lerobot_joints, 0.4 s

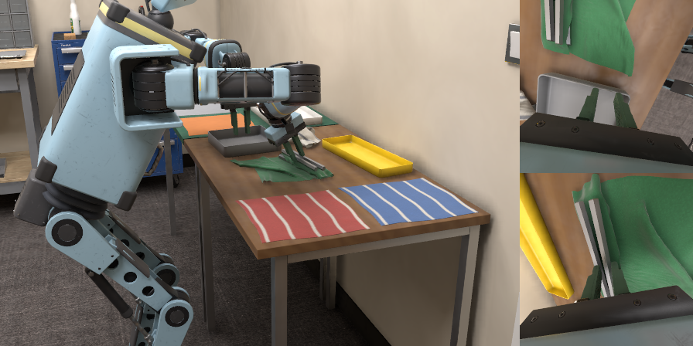R joints 119 14 -107 104 -122 71 -1, 511 8 819, 42 9 -90, -88 -18 -43, 19. L joints 117 51 -95 132 -95 78 -4, 382 165 867, 2 -14 -99, -100 -9 -1, 29. Torso joints 378. Base. Camera -106 -1612 1381, 28 90 -34, 95 -30 -1
{"right_j1.pos": 118.9, "right_j2.pos": 13.7, "right_j3.pos": -107.4, "right_j4.pos": 104.3, "right_j5.pos": -121.6, "right_j6.pos": 70.6, "right_j7.pos": -1.4, "right_grip.pos": 17, "left_j1.pos": 117.0, "left_j2.pos": 50.9, "left_j3.pos": -95.0, "left_j4.pos": 131.8, "left_j5.pos": -95.2, "left_j6.pos": 77.9, "left_j7.pos": -3.9, "left_grip.pos": 26, "t1.pos": 377.6, "forward.pos": 0.0, "left.pos": 0.0, "turn_left.pos": 0.0}

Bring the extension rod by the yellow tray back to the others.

{"right_j1.pos": 119.6, "right_j2.pos": 13.9, "right_j3.pos": -106.9, "right_j4.pos": 105.5, "right_j5.pos": -121.4, "right_j6.pos": 71.5, "right_j7.pos": -0.9, "right_grip.pos": 17, "left_j1.pos": 117.0, "left_j2.pos": 51.0, "left_j3.pos": -95.0, "left_j4.pos": 131.9, "left_j5.pos": -95.2, "left_j6.pos": 77.9, "left_j7.pos": -3.9, "left_grip.pos": 26, "t1.pos": 377.6, "forward.pos": -0.1, "left.pos": 0.0, "turn_left.pos": 0.0}
